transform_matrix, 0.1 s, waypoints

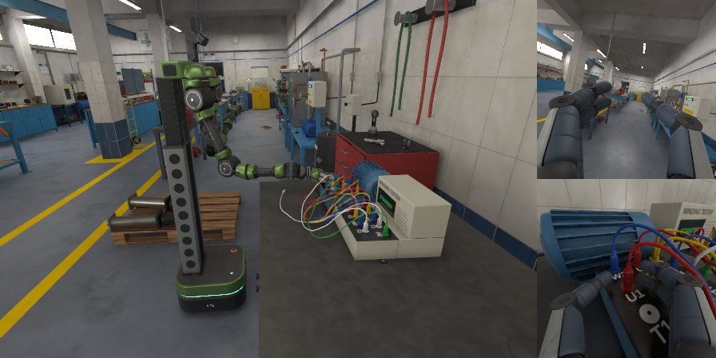R 750 -469 1039, 84 -53 -13, -51 -85 13, 38, tips 0 -28 145, 12 27 146, -12 27 147. L 205 691 1329, -18 89 42, 98 15 11, 40, tips 0 29 146, 12 -28 147, -12 -28 146. Base. Camera 336 -1722 1531, 5 94 -35, 100 -7 -3
right matrix: 0.175 -0.515 0.839 0.750 0.040 -0.848 -0.528 -0.469 0.984 0.126 -0.128 1.039; gripper: 0.038; thumb: 0.000 -0.028 0.145; index: 0.012 0.027 0.146; middle: -0.012 0.027 0.147
left matrix: -0.034 0.983 -0.180 0.205 -0.430 0.149 0.890 0.691 0.902 0.108 0.418 1.329; gripper: 0.040; thumb: 0.000 0.029 0.146; index: 0.012 -0.028 0.147; middle: -0.012 -0.028 0.146
base: 0.000 0.000 0.000

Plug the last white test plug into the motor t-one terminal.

right matrix: 0.175 -0.515 0.839 0.748 0.040 -0.848 -0.529 -0.469 0.984 0.126 -0.128 1.039; gripper: 0.040; thumb: 0.000 -0.029 0.146; index: 0.012 0.029 0.147; middle: -0.012 0.028 0.147
left matrix: -0.034 0.983 -0.178 0.206 -0.429 0.147 0.892 0.691 0.903 0.107 0.416 1.328; gripper: 0.041; thumb: 0.000 0.029 0.145; middle: -0.012 -0.029 0.146
